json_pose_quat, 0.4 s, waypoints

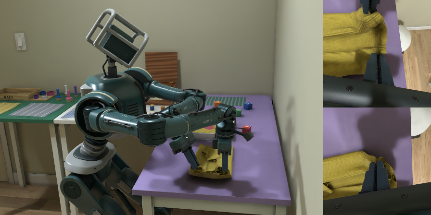R 510 -170 846, -1 0 -100, 6 -100 0, 3. L 402 -178 849, 49 -16 -86, -26 -97 3, 5. Base. Camera 646 -1453 1497, -26 92 -31, 96 26 -5
{"right": {"position": [0.510, -0.170, 0.846], "rotation": [0.002, 1.000, 0.029, -0.003], "gripper": 0.003}, "left": {"position": [0.402, -0.178, 0.849], "rotation": [0.052, 0.956, -0.121, 0.263], "gripper": 0.005}, "base": [0.000, 0.000, 0.000]}

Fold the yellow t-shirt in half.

{"right": {"position": [0.509, -0.148, 0.874], "rotation": [-0.002, 1.000, 0.029, -0.002], "gripper": 0.000}, "left": {"position": [0.401, -0.156, 0.876], "rotation": [0.032, 0.957, -0.127, 0.258], "gripper": 0.000}}
